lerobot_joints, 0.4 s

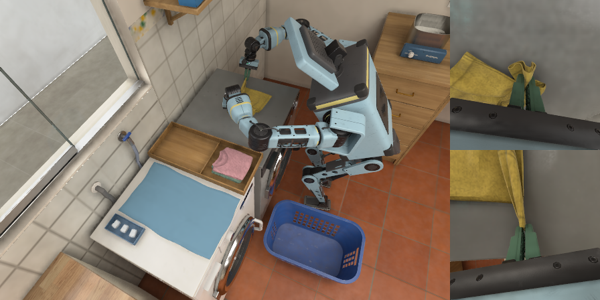R joints 127 45 -92 89 -80 74 -50, 601 -218 881, 12 29 -95, 99 2 13, 4. L joints 128 25 -94 84 96 -74 -22, 604 73 880, 13 -24 -96, 98 18 8, 5. Torso joints 321. Base. Camera 244 1070 2023, 24 -53 -82, -95 -28 -10
{"right_j1.pos": 127.2, "right_j2.pos": 45.4, "right_j3.pos": -92.4, "right_j4.pos": 89.1, "right_j5.pos": -79.6, "right_j6.pos": 74.2, "right_j7.pos": -49.6, "right_grip.pos": 4, "left_j1.pos": 128.5, "left_j2.pos": 25.3, "left_j3.pos": -93.9, "left_j4.pos": 83.8, "left_j5.pos": 96.3, "left_j6.pos": -73.7, "left_j7.pos": -22.3, "left_grip.pos": 5, "t1.pos": 320.6, "forward.pos": 0.0, "left.pos": 0.0, "turn_left.pos": 0.0}

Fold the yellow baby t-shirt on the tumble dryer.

{"right_j1.pos": 127.3, "right_j2.pos": 45.5, "right_j3.pos": -92.5, "right_j4.pos": 89.1, "right_j5.pos": -79.8, "right_j6.pos": 74.3, "right_j7.pos": -49.4, "right_grip.pos": 0, "left_j1.pos": 128.1, "left_j2.pos": 24.5, "left_j3.pos": -94.2, "left_j4.pos": 83.2, "left_j5.pos": 95.7, "left_j6.pos": -73.7, "left_j7.pos": -21.5, "left_grip.pos": 46, "t1.pos": 320.6, "forward.pos": -0.1, "left.pos": -0.1, "turn_left.pos": 0.0}
